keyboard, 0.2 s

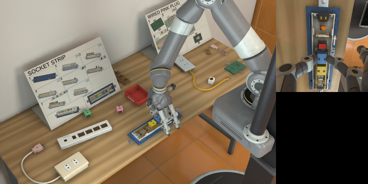R 91 1272 1185, 1 100 -2, 64 -2 -77, 17, tips 0 -21 175, 30 95 176, 0 19 177, -30 95 176. Base. Camera 1318, 0 68 73, 100 0 0

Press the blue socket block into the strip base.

> a1 r2 w1 x15
